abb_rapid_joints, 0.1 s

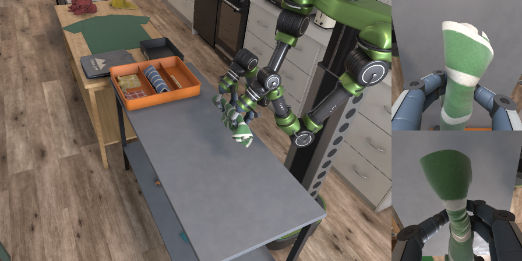R joints -24 21 129 -14 -107 -163, 512 -52 232, 6 9 -99, -100 2 -6, 5, tips 0 -12 143, 12 13 145, -12 8 144. L joints -21 20 130 -12 -108 -164, 511 70 233, 7 -9 -99, 100 3 6, 4, tips 0 11 143, 12 -6 144, -12 -14 145. Torso joints 608. Base. Camera 1156 907 1083, -35 -67 -65, -90 42 5
T_ROB_R: MoveAbsJ [-23.7,21.1,128.8,-13.8,-107.0,-162.6], vmax, fine, tool0;
T_ROB_R: g_MoveTo 4.9;
T_ROB_R: Set_thumb [0.0,-11.5,143.4];
T_ROB_R: Set_index [11.5,13.0,145.4];
T_ROB_R: Set_middle [-11.5,8.0,143.7];
T_ROB_L: MoveAbsJ [-21.3,20.4,130.2,-12.4,-107.5,-163.8], vmax, fine, tool0;
T_ROB_L: g_MoveTo 4.0;
T_ROB_L: Set_thumb [0.0,11.1,142.9];
T_ROB_L: Set_index [11.5,-6.3,143.9];
T_ROB_L: Set_middle [-11.5,-13.7,144.9];
Set_torso [607.6];
Set_base [0.0,0.0,0.0];

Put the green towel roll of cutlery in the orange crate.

T_ROB_R: MoveAbsJ [-23.6,21.1,128.8,-13.5,-107.0,-162.7], vmax, fine, tool0;
T_ROB_R: g_MoveTo 0.0;
T_ROB_R: Set_thumb [0.0,9.6,132.2];
T_ROB_R: Set_index [11.5,-4.7,137.5];
T_ROB_R: Set_middle [-11.5,-3.8,138.6];
T_ROB_L: MoveAbsJ [-21.6,20.4,130.3,-13.0,-107.3,-163.7], vmax, fine, tool0;
T_ROB_L: g_MoveTo 0.0;
T_ROB_L: Set_thumb [0.0,-8.5,132.3];
T_ROB_L: Set_index [11.5,5.0,138.3];
T_ROB_L: Set_middle [-11.5,4.8,138.2];
Set_base [0.0,-3.0,0.0];
